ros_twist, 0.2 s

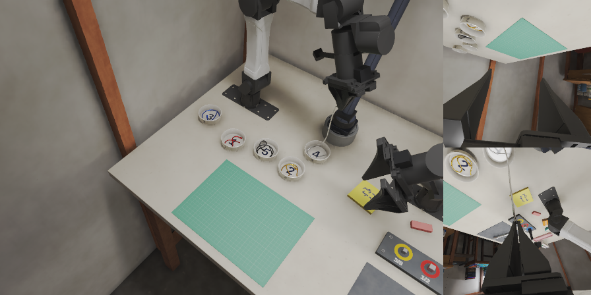R 115 8 217, 11 44 -89, -93 36 7, 4. L 259 170 161, 38 -68 -63, 88 48 1, 75. Camera 777 185 831, -47 -40 -78, -65 76 -1

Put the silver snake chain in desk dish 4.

right_twist: {linear: {x: -0.009, y: -0.043, z: -0.135}, angular: {x: -0.33, y: 0.06, z: 0.00}}
right_gripper: {position: 0.000}
left_twist: {linear: {x: 0.000, y: 0.000, z: 0.000}, angular: {x: 0.00, y: -0.01, z: 0.01}}
left_gripper: {position: 0.075}
